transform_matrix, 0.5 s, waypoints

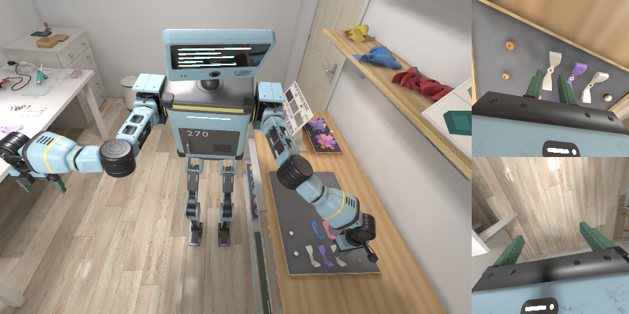R 376 -580 227, 0 0 -100, 0 100 0, 110. L 504 566 52, 0 0 -100, 21 -98 0, 30. Base. Camera 929 58 969, -72 6 -69, 1 100 8
right matrix: -1.000 0.000 0.001 0.376 0.000 1.000 -0.003 -0.580 -0.001 -0.003 -1.000 0.227; gripper: 0.110
left matrix: 0.978 0.208 -0.004 0.504 0.208 -0.978 -0.002 0.566 -0.004 0.001 -1.000 0.052; gripper: 0.030
base: 0.000 0.000 0.000

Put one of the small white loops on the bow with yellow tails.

right matrix: -1.000 0.000 0.000 0.376 0.000 1.000 -0.003 -0.580 0.000 -0.003 -1.000 0.227
left matrix: 0.978 0.208 -0.004 0.503 0.208 -0.978 -0.002 0.564 -0.004 0.001 -1.000 0.020
